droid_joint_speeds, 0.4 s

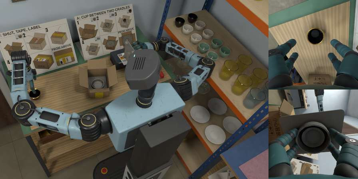R joints 52 71 -63 94 -9 69 87, 462 -186 260, 1 100 0, 11 0 99, 65, tips 19 -41 131, 19 41 131, -19 40 131, -19 -41 131. L joints 82 55 -77 71 -96 95 -2, 551 391 149, -1 -1 -100, 96 -29 0, 77, tips 19 47 131, 19 -46 131, -19 -46 131, -19 46 131. Torso joints 680. Base. Camera -367 389 1278, 47 -37 -80, -47 -87 12

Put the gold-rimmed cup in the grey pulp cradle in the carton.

[0.00, 0.00, 0.00, 0.00, 0.00, 0.00, 0.00, 0.55, 0.000, 0.000, 0.000, 0.000, 0.000, 0.000, 0.000, 0.000, 0.000, 0.000, 0.000, 0.000, -0.17, -0.03, -0.04, -0.06, -0.04, -0.21, -0.02, 0.31, 0.000, 0.000, 0.000, 0.000, 0.000, 0.000, 0.000, 0.000, 0.000, 0.000, 0.000, 0.000, 0.000, 0.000, 0.000, 0.000]
